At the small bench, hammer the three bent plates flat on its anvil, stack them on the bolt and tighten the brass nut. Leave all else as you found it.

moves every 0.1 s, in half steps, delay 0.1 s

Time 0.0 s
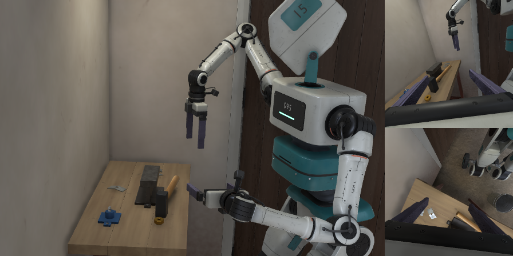C516 R511662734500600500534500406128e560555775 L522664627469516594595508530128e616671571

hold
R500496500 L500496500
R500482500e500482500 L500482500e500482500
R500466500e498464499 L500466500e500464500
R500454500e500456500 L500454500e500456500
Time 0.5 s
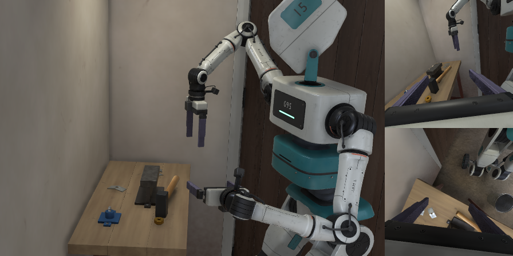C516 R511658734500600500534500406128e560551775 L522660627469516594595508530128e616667571

R500448500e506456502 L500448500e499456497
R500450500e504458501 L500450500e499456497
R500458500e500458500 L500458500e500458500
R500462500e498460499 L500462500e500460500
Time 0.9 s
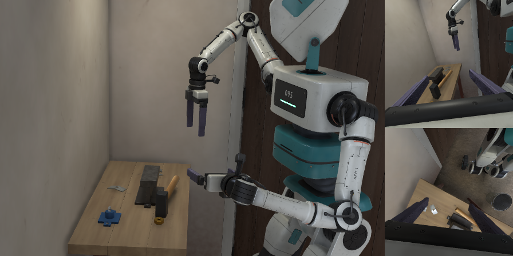C516 R511648734500600500534500406128e561544775 L522651627469516594595508530128e616660571

R500462500e498460499 L500462500e500460500
R500466500e496460499 L500466500e501460503
R500480500e492468498 L500480500e503470503
L500494500
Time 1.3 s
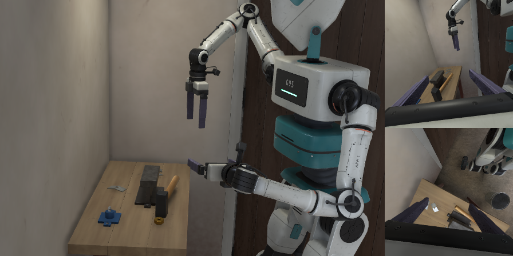C516 R511641734500600500534500406128e560535775 L522643627469516594595508530128e616651571

R500500500
hold
hold
hold
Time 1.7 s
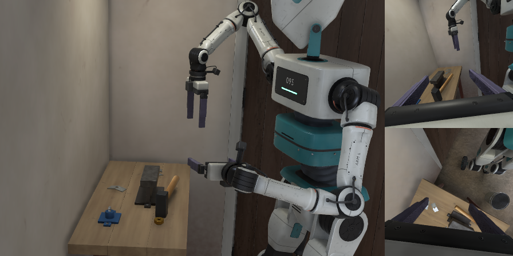C516 R511641734500600500534500406128e560533775 L522643627469516594595508530128e616649571

hold
R494500498499498502500
R486500498500494506500
R477502495500490513500
R467502492501484517500
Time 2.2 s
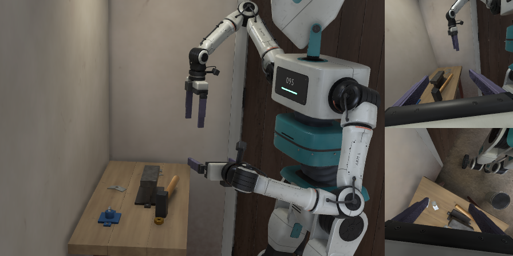C516 R508641733495600500538502408128e560533775 L522643627469516594595508530128e616649571

R458500487500478521500e497494491
R450496480500474525500e495490488
R444492472499468529500e495492490
R442488458498462533500e495494490
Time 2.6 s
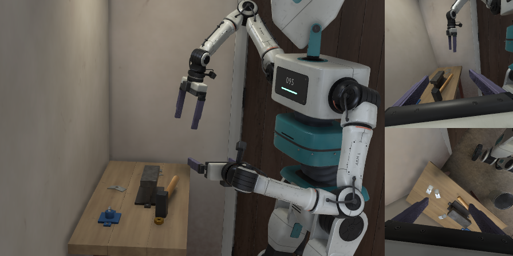C516 R499640730480598498552509415128e559532773 L522643627469516594595508530128e616649571

R442484444497456535500e495494488
R447480430495448536500e494494487
R456474421495442536500e495492490
R469470419496436539500e499492491
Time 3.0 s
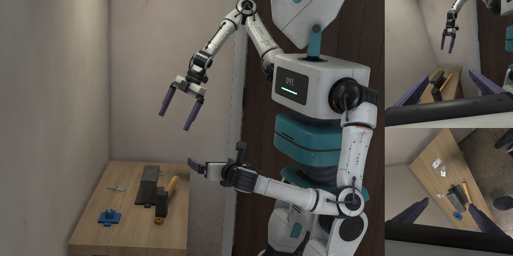C516 R486636714456588481578526443128e557530770 L522643627469516594595508530128e616649571

R477466428500430540500e503496497
R488464439506426542500e510498503
R499466449509424543500e512500508
R518472451512420542500
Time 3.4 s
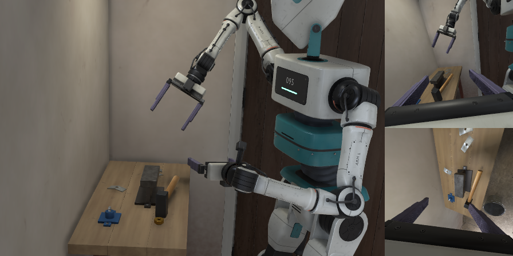C516 R484629700449574456584553492128e558529769 L522643627469516594595508530128e616649571

R537478451512418542500
R558484456512414540500
R581494465514412536500e513498506
R598504475514410534500
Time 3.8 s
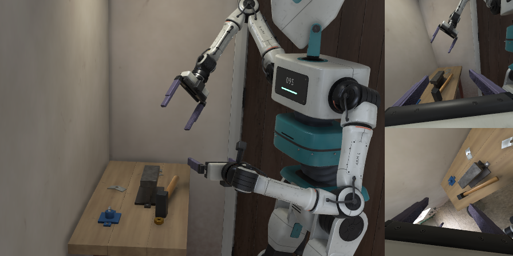C516 R496625690465566433551573545128e561529771 L522643627469516594595508530128e616649571

R614516490513406531500
R625524511514406528500
R635528531514406521500e511498504
R639530551513408517500
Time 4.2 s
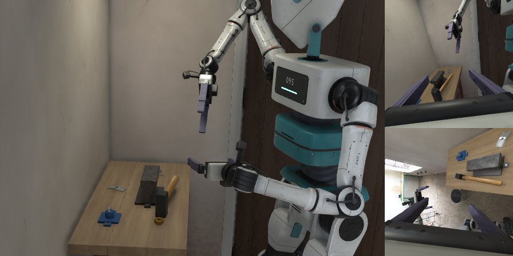C516 R519629691496568427499573568128e563529772 L522643627469516594595508530128e616649571

R636532573511410510500
R633530591511410506500
R625524607512414502500e508502501
R615516619512418495500e510500503
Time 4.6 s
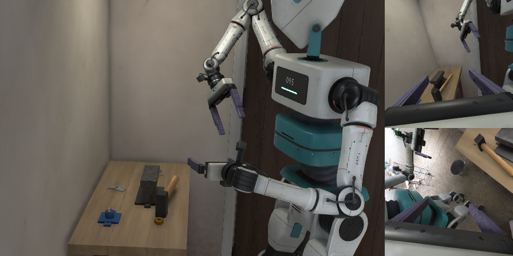C516 R552636712540575448445565552128e567529774 L522643627469516594595508530128e616649571

R603508625511422491500e506500502
R587500629513428487500e504500501
R574492629511434485500e504500501
R563484625512440483500e502500501
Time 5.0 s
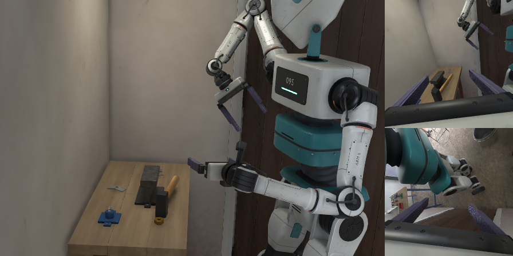C516 R570637736563574478430567525128e569529775 L522643627469516594595508530128e616649571

R550478619512446481500e502500501
R539474609511452480500
R530470598511458480500e500500500
R521470585512464483500e501502504
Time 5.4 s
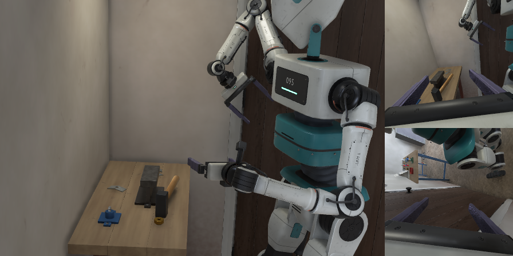C516 R581630764576563514436577501128e571528775 L522643627469516594595508530128e616649571

R515472572509470484500e501502503
R511474558509476486500e500502500
R507478544508482488500e500502500
R504482533505486491500e499502502
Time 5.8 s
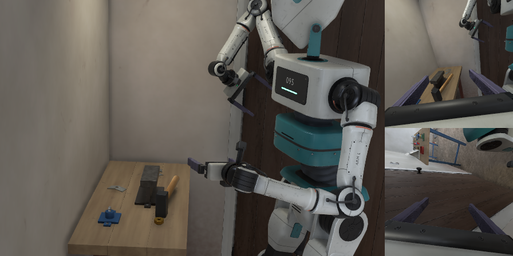C516 R584625776578555531444583495128e572529776 L522643627469516594595508530128e616649571

R502490521504492495500
R501496509
R501498503501498498500
R500500500
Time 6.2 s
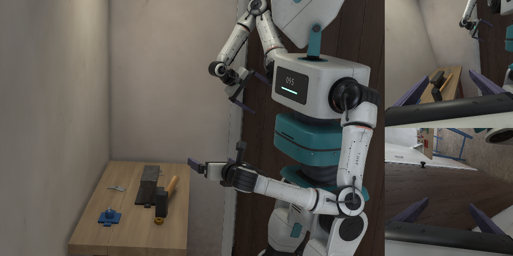C516 R584623780578551536447585494128e572529776 L522643627469516594595508530128e616649571

R500500500500500500500
R500500500
B503500504
B511500515
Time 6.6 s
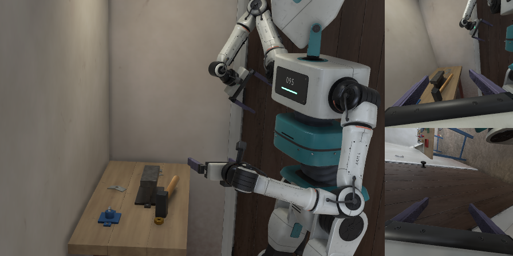C516 R584623780578551536447585494128e571529775 L522642627468516594595508531128e616649571

B521501530
R493500496 B532501545
L499502496 B541502556
B547503564
